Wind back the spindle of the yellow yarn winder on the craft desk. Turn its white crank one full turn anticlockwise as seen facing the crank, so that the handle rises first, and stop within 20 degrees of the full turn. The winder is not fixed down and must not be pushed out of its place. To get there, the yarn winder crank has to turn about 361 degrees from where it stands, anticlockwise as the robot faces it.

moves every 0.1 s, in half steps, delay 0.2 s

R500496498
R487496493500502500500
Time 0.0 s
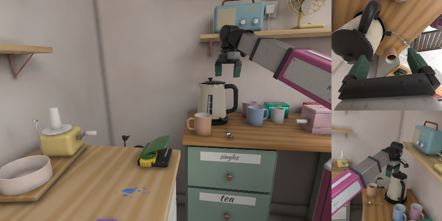C515 R574522477500600500558500418094e583483457

R468498485500504502500
R443498473500506502500
R420498463498508504500
R404498457498510504500
R395500454498512504500
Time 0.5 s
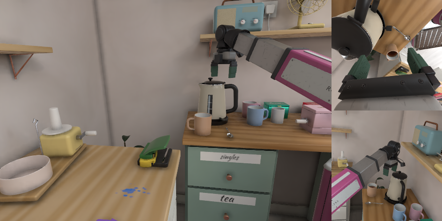C515 R566522474499600500555500416094e579483455

R391502450498512504500
R391502450498512504500
R393504452499512506500
R393506452499514506500
R391508452499514506500
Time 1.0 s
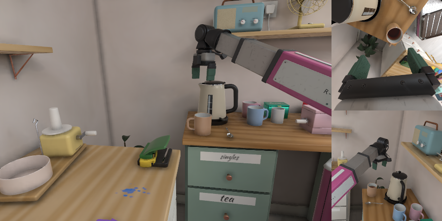C515 R540523462496600499546501411094e557484446

R391508452498512504500
R393510452498512504500
R393512452499512506500
R393514452499512506500
R393514454499512506500
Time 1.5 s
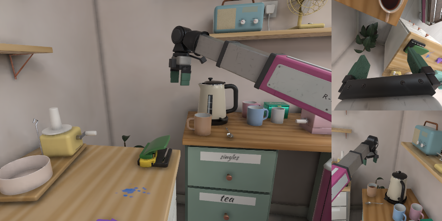C515 R512526451492600498535501407094e534486436

R393516454498512504500
R393518454498512504500
R393520454499512506500
R395520454499512506500
R395524454498512504500
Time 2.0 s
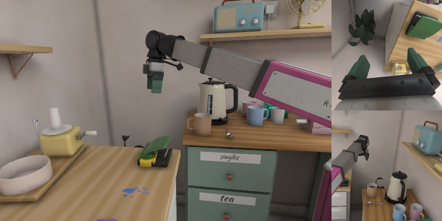C515 R485531439488599499525502403094e511490427

R395526454498512504500
R395528456499512506500
R397530455499512506500
R397532455498512504500
R400536457498512504500
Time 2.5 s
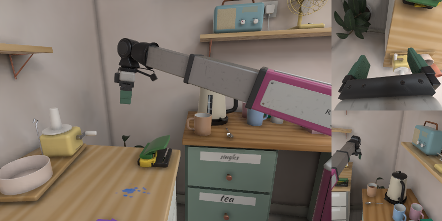C515 R458538428484599499514501401094e488496417

R408540460499512506500
R420542465499510506500
R441540475498508504500
R460532484498506502500
R481520492
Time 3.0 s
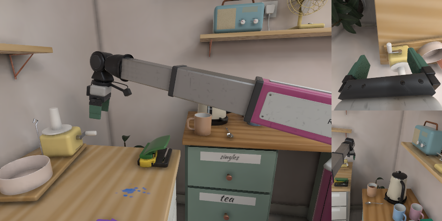C515 R434549418480598500504500400094e467505409

R492512497
hold
hold
R502496498
hold
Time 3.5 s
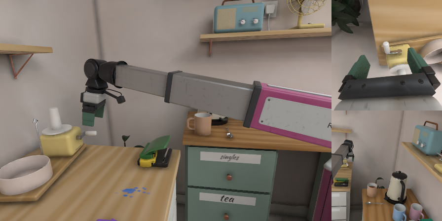C515 R430553417479598499502500400094e462510407

hold
hold
hold
R502494496
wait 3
R498514500502502500472
R496534500502502500460
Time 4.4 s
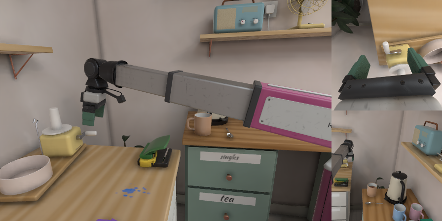C515 R430553417479598499502500400094e462510407

R494548501500500500460
R494552501500500500470
R494546499
R494536499500500502495
R494524499
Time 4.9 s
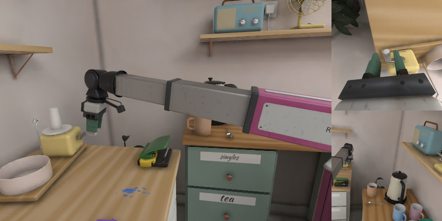C515 R429563417480598500502500400034e461518407

R496514498500500500500
hold
hold
R502496498500500500487
hold
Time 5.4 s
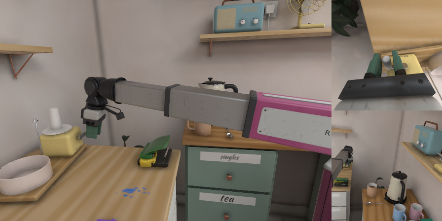C515 R428569417479598500502500400029e460524407

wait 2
R502490498
R502480496502500500496
R501468492502500500509
R503460486500498500500
R502460480
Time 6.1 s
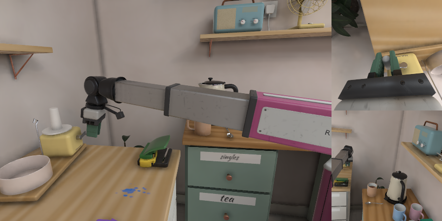C515 R428567417479598500501501400018e460523407

R502462474
R501466468
R501474464
R500484462498498498497
R500492460498498498509
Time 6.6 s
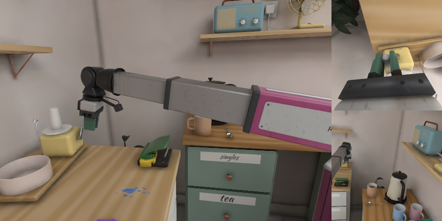C515 R428559413479598501501501400017e461515403

R500500460
R500510460500498500509
R502520462
R501528468
R502532474
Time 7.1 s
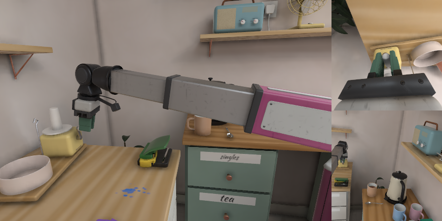C515 R428557404479598501501501400018e461514395

R500534478
R500538484
R501542492
R500542500
R501542506
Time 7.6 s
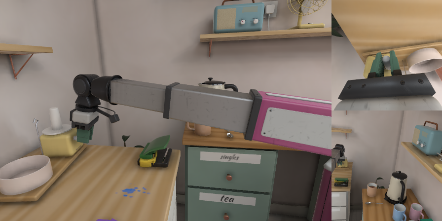C515 R428566398479598500501501400018e461522389

R501538514
R502536518
R500530522
R500526526498498498500
R499518530
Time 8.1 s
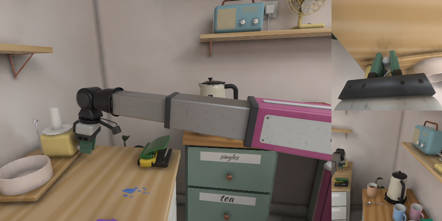C515 R428576400478598501501501400018e462531391

R499510534
R499502536
R500492538
R499482534
R499474532
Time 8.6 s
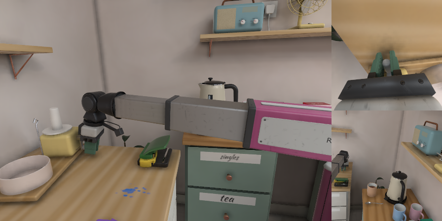C515 R428580408479598500502500400018e461535399

R499466528
R500460522
R499460514
R501462508
R500468502
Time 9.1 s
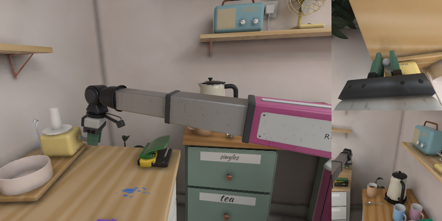C515 R428575416479598500501500400018e460530406

R500476500
R500484498
hold
hold
hold
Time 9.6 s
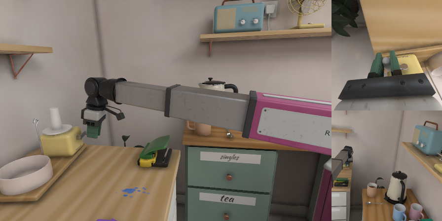C515 R428569417479598500501500400018e460524407

R500496498500500500522
hold
hold
hold
R502496498500498500521
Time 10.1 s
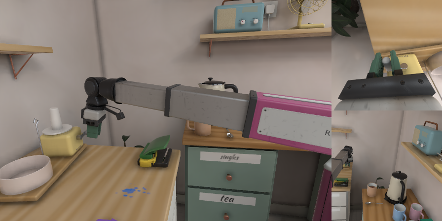C515 R428569417479598500501500400036e460524407

R506478497
R510456499500500500524
R514430499
R518416498500500500509
R518410498
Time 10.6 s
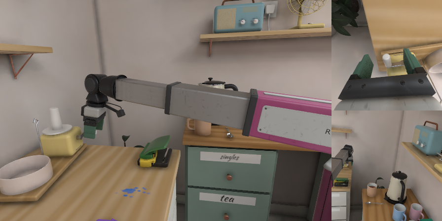C515 R429565417479598500502500400085e461520407

R518416498
R514432499
R510452497
R506474497
hold
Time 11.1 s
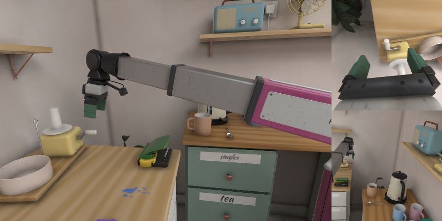C515 R433545417479598500502500400094e465503407

hold
R500496498
hold
hold
hold
hold
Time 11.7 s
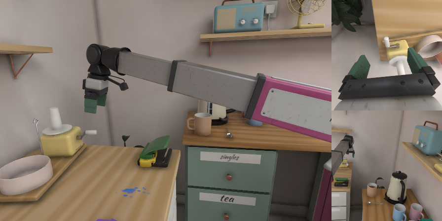C515 R434542417479598500502500400094e465500407

hold
hold
hold
hold
hold
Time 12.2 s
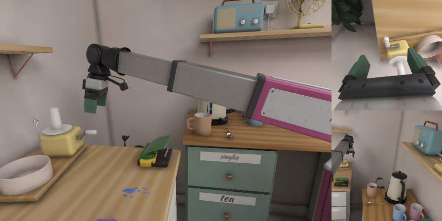C515 R434542417479598500502500400094e465500407

hold
hold
hold
hold
hold
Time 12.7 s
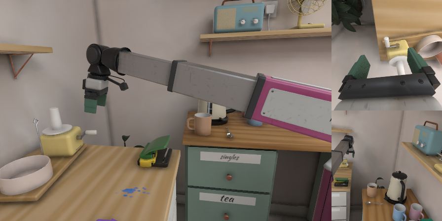C515 R434542417479598500502500400094e465500407

done
